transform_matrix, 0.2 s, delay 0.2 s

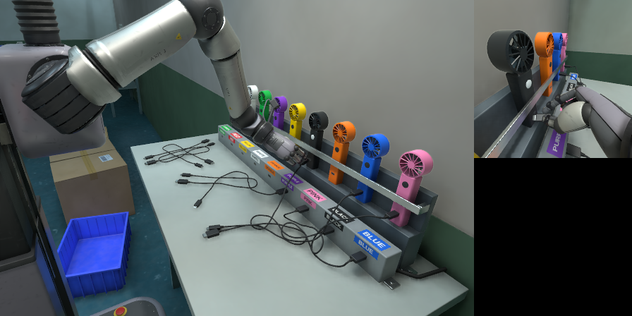R 590 -189 925, 73 -7 -68, -10 -99 -2, 0, tips 12 33 103, 21 43 105, 6 38 53, -9 36 47. Base. Camera 80 -724 1269, 45 78 -43, 87 -49 1
matrix: 0.671 -0.104 0.734 0.590 -0.082 -0.994 -0.066 -0.189 0.737 -0.016 -0.676 0.925; gripper: 0.000; thumb: 0.012 0.033 0.103; index: 0.021 0.043 0.105; middle: 0.006 0.038 0.053; ring: -0.009 0.036 0.047
base: 0.000 0.000 0.000

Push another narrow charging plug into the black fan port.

matrix: 0.670 -0.132 0.731 0.588 -0.102 -0.991 -0.086 -0.188 0.736 -0.017 -0.677 0.925; thumb: 0.013 0.041 0.101; index: 0.015 0.036 0.102; middle: 0.005 0.037 0.057; ring: -0.009 0.035 0.051
